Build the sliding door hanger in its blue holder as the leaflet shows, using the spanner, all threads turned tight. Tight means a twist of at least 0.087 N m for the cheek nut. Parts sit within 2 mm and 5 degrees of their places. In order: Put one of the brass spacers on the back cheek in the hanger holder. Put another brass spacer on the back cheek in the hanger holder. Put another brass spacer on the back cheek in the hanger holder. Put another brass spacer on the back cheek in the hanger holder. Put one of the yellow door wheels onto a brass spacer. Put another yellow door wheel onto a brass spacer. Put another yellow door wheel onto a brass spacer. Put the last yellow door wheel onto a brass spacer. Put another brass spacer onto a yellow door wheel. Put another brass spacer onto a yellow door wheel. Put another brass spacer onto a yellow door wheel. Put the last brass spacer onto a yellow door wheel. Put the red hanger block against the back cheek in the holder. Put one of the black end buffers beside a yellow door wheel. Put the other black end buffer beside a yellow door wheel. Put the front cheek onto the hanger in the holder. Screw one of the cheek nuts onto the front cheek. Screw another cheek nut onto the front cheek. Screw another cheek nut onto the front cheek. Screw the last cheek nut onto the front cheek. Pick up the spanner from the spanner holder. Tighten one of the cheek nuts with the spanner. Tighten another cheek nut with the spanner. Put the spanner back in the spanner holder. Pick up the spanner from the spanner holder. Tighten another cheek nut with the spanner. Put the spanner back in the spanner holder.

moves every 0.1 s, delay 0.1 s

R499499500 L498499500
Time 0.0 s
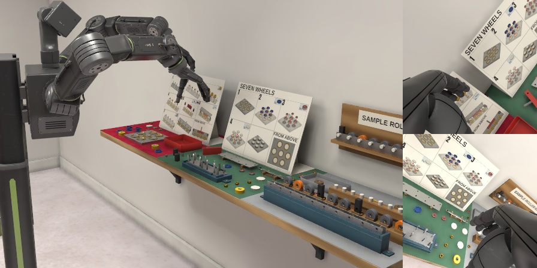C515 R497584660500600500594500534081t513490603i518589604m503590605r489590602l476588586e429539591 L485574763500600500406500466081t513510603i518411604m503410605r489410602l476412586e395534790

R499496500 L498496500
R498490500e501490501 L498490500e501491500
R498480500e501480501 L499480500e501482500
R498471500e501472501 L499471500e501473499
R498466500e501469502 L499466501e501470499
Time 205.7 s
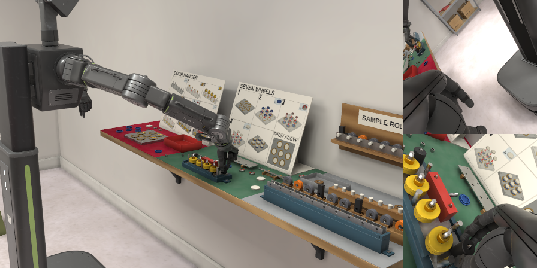C515 R526650675498600501541500591017t512524605i520554606m505554605r491534548l482534543e454575649 L359642845500600500453500588018t513482604i513439606m506463562r492466555l482467550e287569844

R499489500t500497500i500503500m500503500
R499478500t500492500i500508500m500508500r500500502l500500502
R500471503500501500500t500487500i500512500m500513500r500499503l500499503
R504471515500505500500t500484500i500516500m500516500l500499502
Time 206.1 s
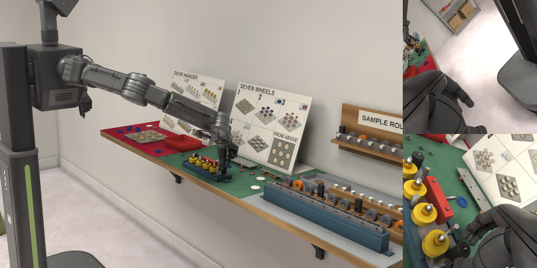C515 R526646675498600501541500591029t512519605i520561606m505560605r491534549l482534544e453574648 L359642845500600500453500588018t513482604i513439606m506463562r492466555l482467550e287569844

R509478531500510500500t500484500i500515500m500515500r500500505l500499504
R515492546500515499500r500500504
R518506556500518499500
R520516561500520499500r500500502l501500501e521502530
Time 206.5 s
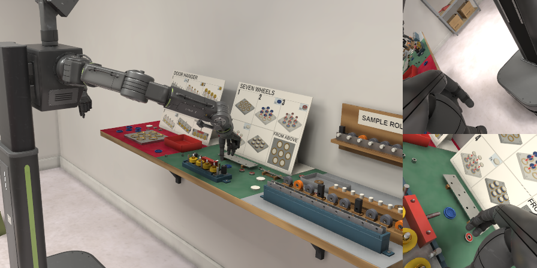C515 R529641683498600501550500587062t512502605i520577606m505577605r492533554l482532549e453571647 L358642845500600500453500588018t513482604i513439606m506463562r492466555l482467550e287569844

R520520564500520499500l501500501
R520521563499520498500l500500501
R519521562499520498500
R518519556500518498500
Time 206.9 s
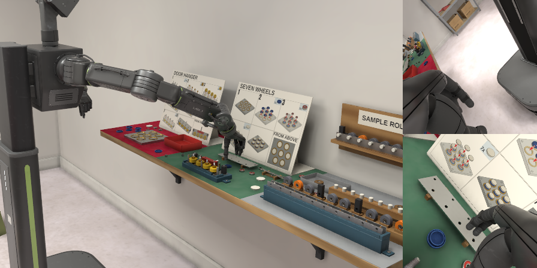C515 R536647702499600500567501574064t512501605i520578606m505578605r492534555l482532550e459572657 L359642845500600500453500588018t513482604i513439606m506463562r492466555l482467550e287569844

R516517550500516499500
R513514541500513499500
R509511532500510499500
R506507520500507499500
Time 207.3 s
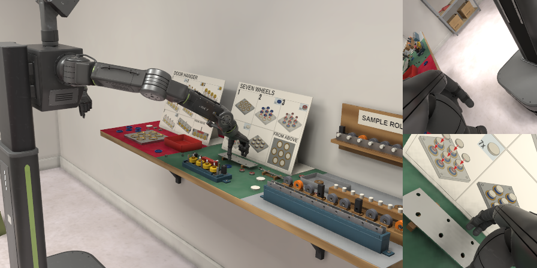C515 R541652717499600500578501562064t512501605i520578606m505578605r492534555l482532550e465573671 L359642846500600500453500588018t513482604i513439606m506463562r492466555l482467550e287569844

hold
hold
hold
hold
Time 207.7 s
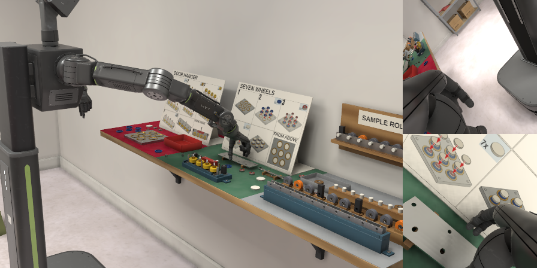C515 R543654721500600500581500559064t512501605i520578606m505578605r492534555l482532550e467574676 L358642846500600500453500588018t513482604i513439606m506463562r492466555l482467550e287569843

hold
R499504500
R498508500
R498509500
R499507500
R499504500
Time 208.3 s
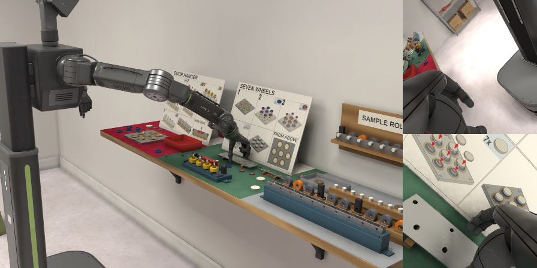C515 R543655721500600500581500559064t512501605i520578606m505578605r492534555l482532550e467575677 L358642846500600500453500588018t513482604i513439606m506463562r492466555l482467550e287569843

hold
hold
hold
Ri500499500m500497500
Rt500502500i500496500m500495500
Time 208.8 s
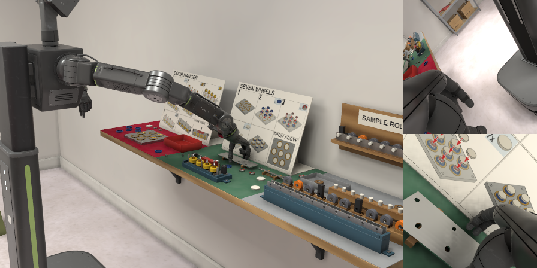C515 R543657721500600500581500559064t512501605i520578606m505578605r492534555l482532550e467576677 L358642846500600500453500588018t513482604i513439606m506463562r492466555l482467550e287569843

hold
Ri500496500m500495500
Rt500502500i500496500m500495500
Ri500496500m500495500
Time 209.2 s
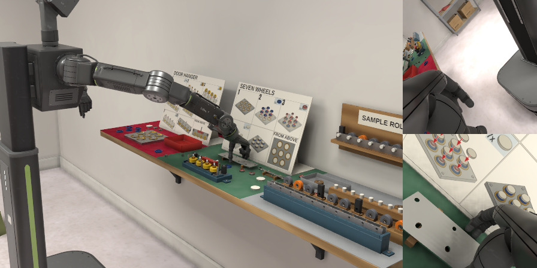C515 R543657721500600500581500559058t512503605i520574606m505573605r492534555l482532550e467576677 L358642846500600500453500588018t513482604i513439606m506463562r492466555l482467550e287569843

Rt500502500i500496500m500495500
Rt500502500i500496500m500495500
Rt500502500i500496500m500495500
Rt500502500i500495500m500499500
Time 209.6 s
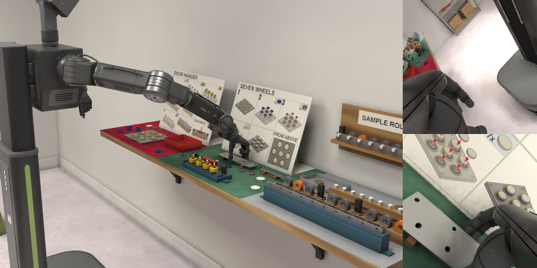C515 R543657721500600500581500559051t512505605i520569606m505567606r492534555l482532550e467576677 L358642846500600500453500588018t513482604i513439606m506463562r492466555l482467550e287569843

Rt500499500i500495500
Rt500497500i500498500
Rt500506500i499497499m500495499
Rt501515499i499493499m500492498r500500498l501501498
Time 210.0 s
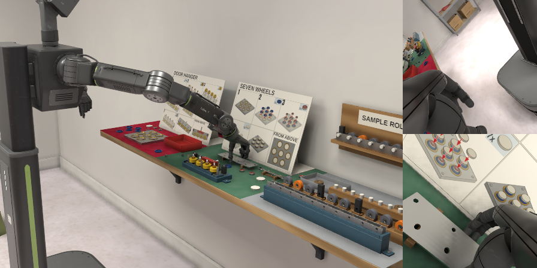C515 R543657721500600500581500559048t512504605i520565606m505565606r492534555l482532550e467576677 L358642846500600500453500588018t513482604i513439606m506463562r492466555l482467550e287569843

Rt501521498i499491498m500489497
Rt501519498i499491498r500500497
Rt501520498i499489498m500489497l500500498
Rr500500498
Rr500500498l500500498
Rr500500498l500500498
hold
Rr500500498l500501498
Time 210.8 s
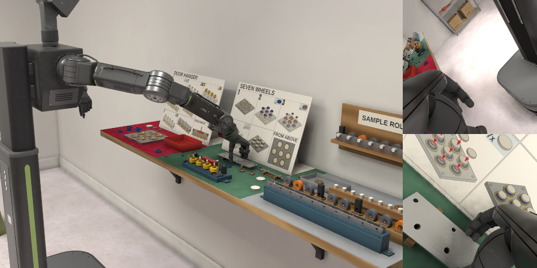C515 R543657721500600500581500559045t513506605i520564605m506564605r492533551l482533545e467576677 L359642846500600500453500588018t513482604i513439606m506463562r492466555l482467550e287569843

hold
hold
Rr500501499l500501499
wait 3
R496495496r500501499
R492490493
R487484488
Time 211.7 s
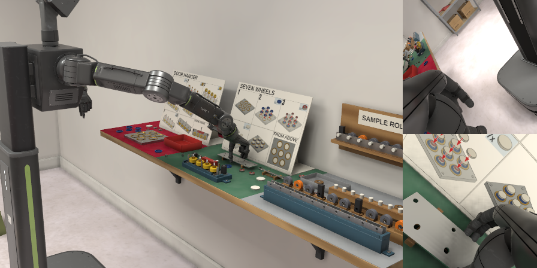C515 R542656721500600500581500559045t513506605i520563605m506564605r492535548l482535543e467576677 L359642846500600500453500588018t513482604i513439606m506463562r492466555l482467550e287569843

R483479484
R478472480e488480461
R473467476e482485451
R467462470e473489441
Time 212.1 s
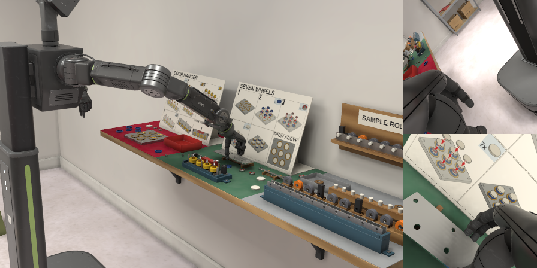C515 R537651716500600500581500559045t513506605i520563605m506563605r492535547l482535543e465570669 L359642846500600500453500588018t513482604i513439606m506463562r492466555l482467550e287569843

R462461464e466493437
R456471457
R452485454
R453498455
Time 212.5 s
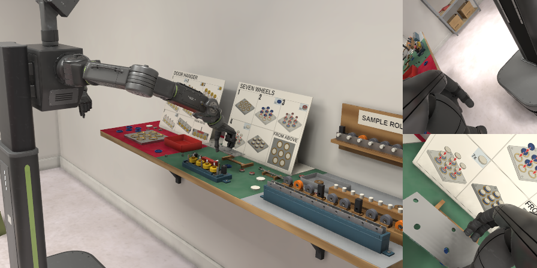C515 R526641706500600500581500559045t513506605i520563605m506563605r492535547l482535543e456567651 L358642845500600500453500588018t513482604i513439606m506463562r492466555l482467550e287569844

R458506461
R466508468
R474508476
R483505485
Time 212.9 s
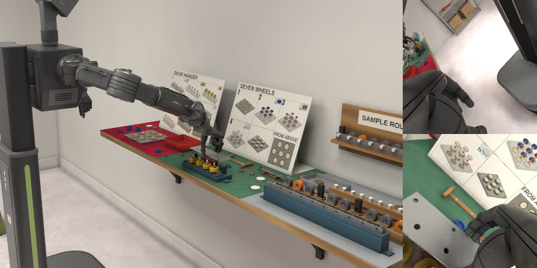C515 R514642694500600500581499559045t513506605i520563605m506563605r492535547l482535543e443569637 L358642845500600500453500588018t513482604i513439606m506463562r492466555l482467550e287569844

hold
hold
hold
hold
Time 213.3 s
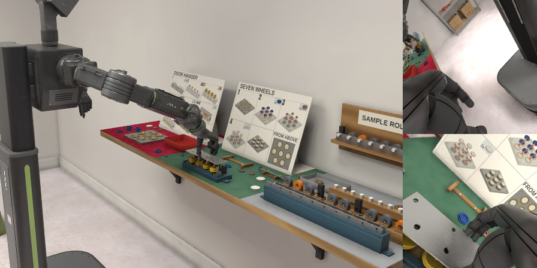C515 R511643692500600500581500559045t513506605i520563605m506563605r492535547l482535543e440569634 L359642845500600500453500588018t513482604i513439606m506463562r492466555l482467550e287569844

R500499500499500500500
R500500501
R500501501
R500502501
R500502500
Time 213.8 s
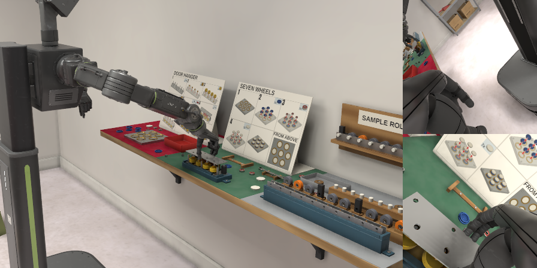C515 R511644692500600499581500559045t513506605i520563605m506563605r492535547l482535543e440569635 L359642845500600500453500588018t513482604i513439606m506463562r492466555l482467550e287569844

R499502500
R499503500
R499503500t500520497i500491498m499489497r500501499
R499504500
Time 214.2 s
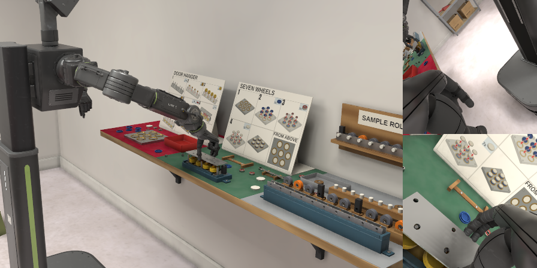C515 R511645692500600499581500559045t513506605i520563605m506563605r492535547l482535543e441569635 L359642845500600500453500588018t513482604i513439606m506463562r492466555l482467550e287569844

R499504500
R499504500
R499503500
hold
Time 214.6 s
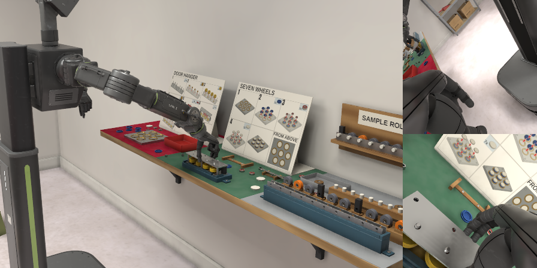C515 R511647692500600499581501559045t512506604i521563605m505563605r492536547l482535543e441569636 L359642845500600500453500588018t513482604i513439606m506463562r492466555l482467550e287569844

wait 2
R499499499
hold
Rt500510500i499496500m500495499
Rt500499500i500499500m500499500
Ri500501500m500501500
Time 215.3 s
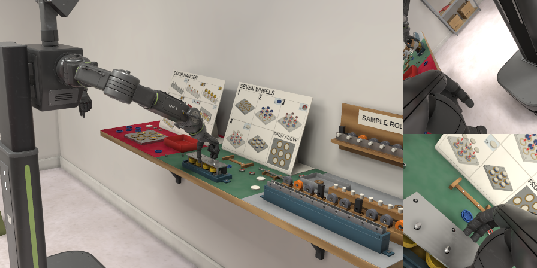C515 R511647692500600499581500559045t512506604i521563605m505563605r492536547l482535543e441569636 L359642845500600500453500588018t513482604i513439606m506463562r492466555l482467550e287569844

R499498500t500499500i500501500m500502500
R499496499t500499500i500502500m500502500
R499493500t500498500i500503500m500503500
R499488500t500496500i500508500m500508500r500499503l500499502
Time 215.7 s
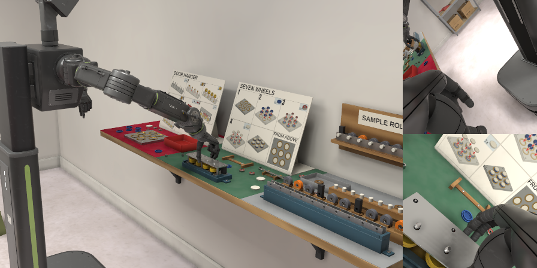C515 R511647692500600499581500559050t512503604i521565605m505566605r492536547l482535543e441569636 L359642845500600500453500588018t513482604i513439606m506463562r492466555l482467550e287569844

R499481500t500498500i500508500m500508500
R499478499t500501500r500499506l501498505
R499478499501499500500t500504500i499502500r500499504l500500503
R499484499r500500503l500500503
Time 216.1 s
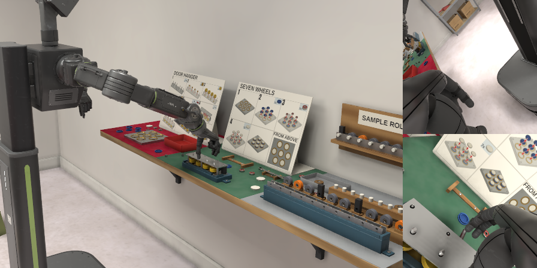C515 R511642692500600499581500559060t512501604i521573605m505574605r492535550l482534546e440569634 L359642845500600500453500588018t513482604i513439606m506463562r492466555l482467550e287569844

Rr500500502
R499495500r500499503l501499502
hold
hold
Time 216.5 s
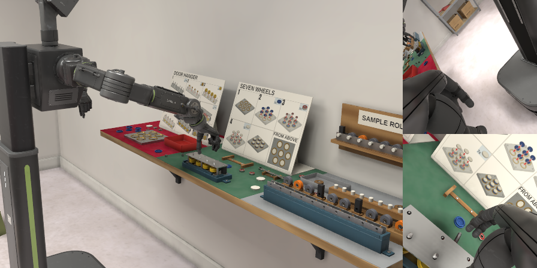C515 R511638692500600500580500559057t512504604i520574605m505574605r492534554l482533549e439569633 L358642845500600500453500588018t513482604i513439606m506463562r492466555l482467550e287569844

hold
hold
R499495500e500498500 L499495500e501495500
R500488500e500491500 L499488500e501488500
R499479499e500482500 L499479499e500479500
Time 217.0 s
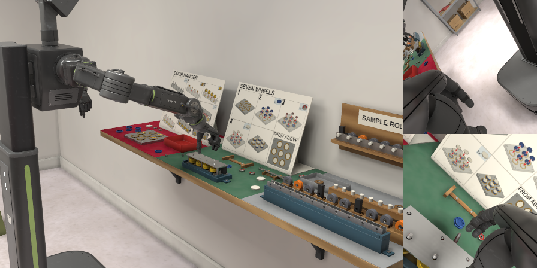C515 R511638692500600500580500559057t512504604i520574605m505574605r492533556l482533550e438569633 L359641846500600500453500588018t513482604i513439606m506463562r492466555l482467550e287569844

R499470499e499474499 L499470499e500473500
R499465499e499470499 L499465499e499469499
R499463500e499469499 L499464500e499468500
R499465500e500469500 L499466500e500469500
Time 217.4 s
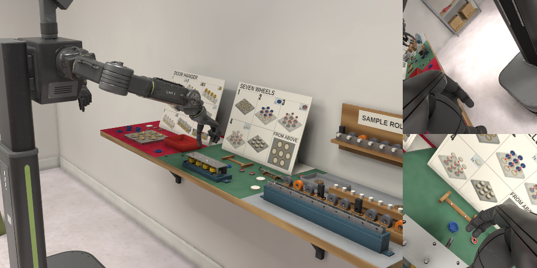C515 R511629692500600500581500559057t512504604i520574605m505574605r492533556l482533550e438563633 L358632845500600500453500588018t513482604i513439606m506463562r492466555l482467550e287562843

R499468500e500469500 L499468500e500470500
R499469499e500470500 L499469500e500470500
R499470500e501470500 L499470499e500470500
R499472499e501470501 L499472499e501470501
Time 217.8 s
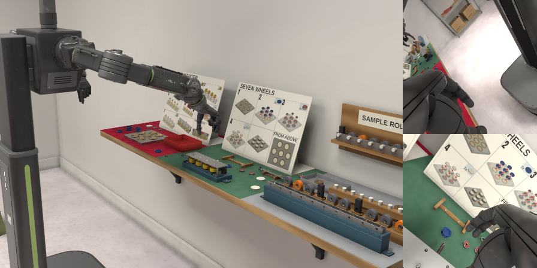C515 R511619692500600500580500559057t512504604i520574605m505574605r492533556l482533550e438553633 L358623846500600500453500588018t513482604i513439606m506463562r492466555l482467550e287553843

R499478500e502472502 L499478499e503472502
Re502480501
R500493500
hold
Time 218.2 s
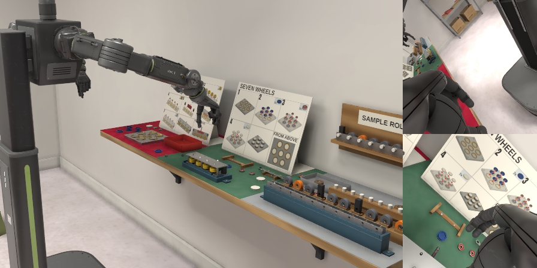C515 R511613692500600500580500559057t512504604i520574605m505574605r492533556l482533550e438545633 L358616845500600500453500588018t513482604i513439606m506463562r492466555l482467550e287544844

hold
hold
R498500500t500501500i500499500m500499500
R495505506500495500500t500506500i500494500m500494500
R491511514500490500500t500512500i500488500m500488500 L500499500
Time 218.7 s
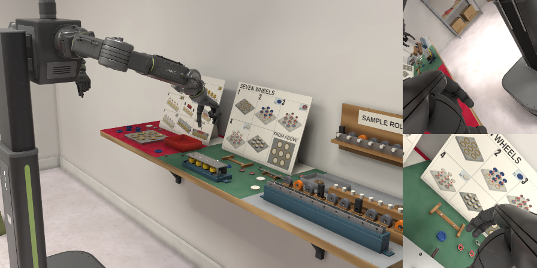C515 R511613692500600500580500559056t512505604i520573605m505574605r492533556l482533550e438544633 L358616845500600500453500588018t513482604i513439606m506463562r492466555l482467550e287543844

R487519522500484500500t500512500i500488500m500488500
R484524529500479500500t500501500i500499500m500499500
R480531537500474500500t501507499i500497500m500497499r500501499l500500499
R476536542500469500500t500502500i500497500m500497500r499500500l500500501
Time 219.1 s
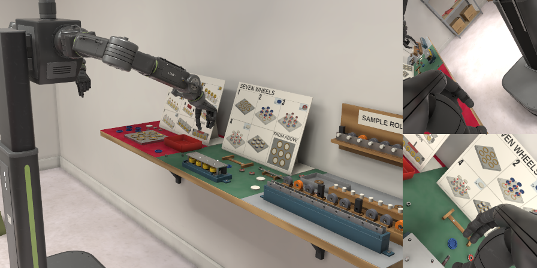C515 R508619699500600500569500572037t512514605i520564605m505564606r492533556l482533550e441543636 L359616846500600500453500588018t513482604i513439606m506463562r492466555l482467550e287543844

R474540547500466500500t500504500
R473542549501464500500t500503500m500498500l500500501
R473543551501464499500t501512498i500494499m500494498r500500498l500500498
R472544551501463499500t500502500i500499500m500498500r501500500l500500499
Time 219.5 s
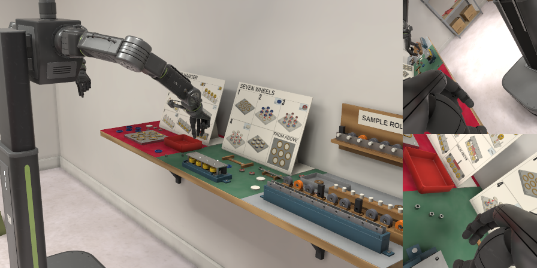C515 R501631713499600499540501592028t513519604i520560605m505560605r491533556l482533550e451544645 L359616846500600500453500588018t513482604i513439606m506463562r492466555l482467550e287543844

R472543551501463499500t500498500i500501500m500501500
R472542550501464500500r500500501l500500501
R474538546501467500500
R476534541501471500500
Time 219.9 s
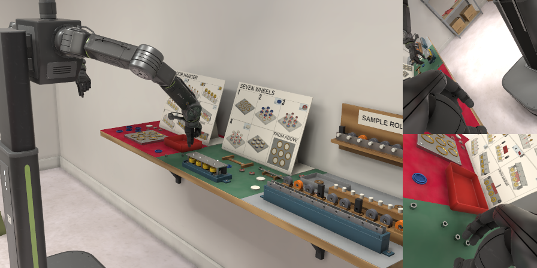C515 R493644729500600499503501600027t513520604i520559605m505560605r492533556l482533550e459553658 L359616846500600500453500588018t513482604i513439606m506463562r492466555l482467550e287543844

R480529534501476500500
R483524527500480500500
R489515518500486500500
R494508510
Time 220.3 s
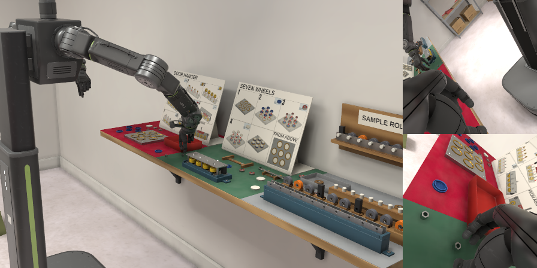C515 R487653739500600500477500597027t513520604i520560605m505560605r492533556l482533550e462562670 L359616846500600500453500588018t513482604i513439606m506463562r492466555l482467550e287543844

hold
hold
hold
hold
hold
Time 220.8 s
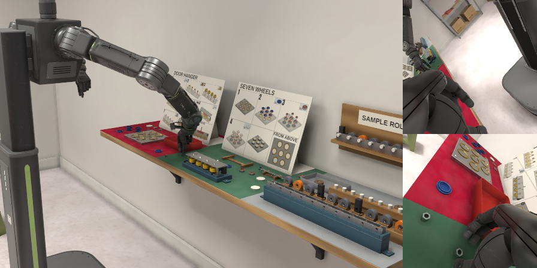C515 R486655741500600500472500596027t513520604i520560605m505560605r492533556l482533550e462564673 L359616846500600500453500588018t513482604i513439606m506463562r492466555l482467550e287543844

hold
R500500499
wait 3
R499505499t500502500i500498500m500498500
R499510499t500504500i500496500m500496500
R499512499i500496500m500496500
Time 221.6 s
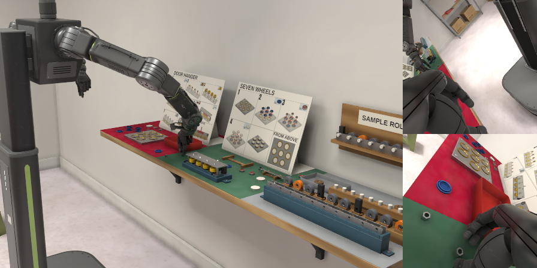C515 R486655741500600500472500596026t513520604i520559605m505559605r492533556l482533550e462565673 L359616846500600500453500588018t513482604i513439606m506463562r492466555l482467550e287543844

R500510499t500503500i500495500m500496500
Rt500503500i500495500m500496500
Ri500495500m500496500
Rt500503500i500495500m500496500
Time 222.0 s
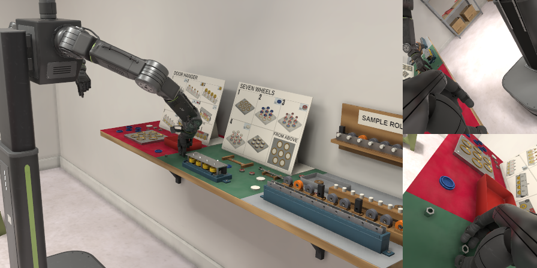C515 R487658741500600500472500596016t513524604i520553605m505554605r492533556l482533550e462567674 L359616846500600500453500588018t513482604i513439606m506463562r492466555l482467550e287543844

Rt500503501i500494500m500496501
Rt500503500i500494499m500496500
R499501498500500499500t500504500i500493499m500495500
Rt500505500i500493500m500494500
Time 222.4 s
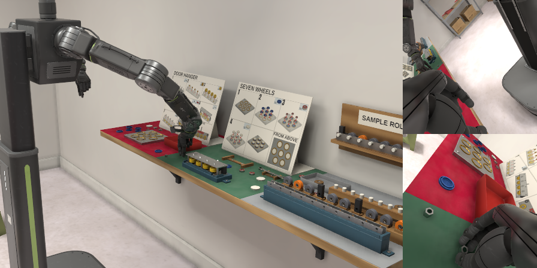C515 R487658741500600500472500596008t513528604i520548605m505549605r492533556l482533550e462567674 L358616846500600500453500588018t513482604i513439606m506463562r492466555l482467550e287543844

R499501499
Rt500503499i499500499m500499499
Rt500506497i499499498m500498498r500500498l501500498
R500501499
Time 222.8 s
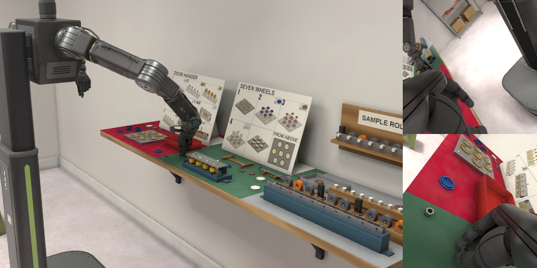C515 R487658741501600500473500596004t513529605i520544606m505546606r492533556l482533550e462567674 L358616846500600500453500588018t513482604i513439606m506463562r492466555l482467550e287543844

R500497499m500498499r500500497
R499492499i499498500m500498499l500500498
R499483499e504487496
R499476499t500505499i499497499m500497499r500500498l500500498
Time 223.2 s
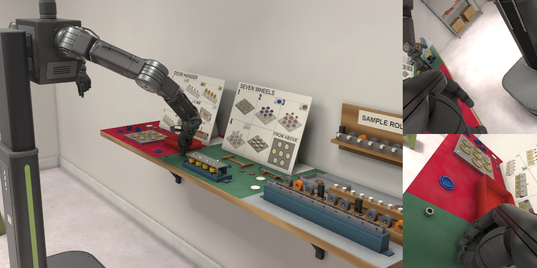C515 R487657741501600500473500596003t513530604i520545605m505546605r492533553l482533547e462567674 L359616846500600500453500588018t513482604i513439606m506463562r492466555l482467550e287543844

R499469499
R499466499
R499469500
R499475500
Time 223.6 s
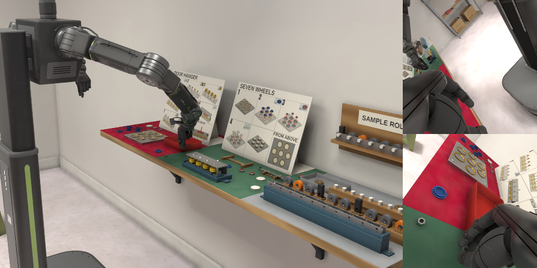C515 R487648741501600500473500596003t513530604i520545605m505546605r492533551l482533546e463561671 L358616846500600500453500588018t513482604i513439606m506463562r492466555l482467550e287543844

R499484499500500501500
hold
hold
hold
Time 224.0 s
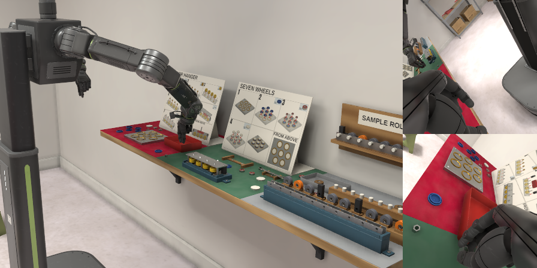C515 R486644741500600500473500596003t513530604i520545605m505546605r492533551l482533546e463557669 L359616846500600500453500588018t513482604i513439606m506463562r492466555l482467550e287543844

hold
hold
B502494500
B504484500
B507472500
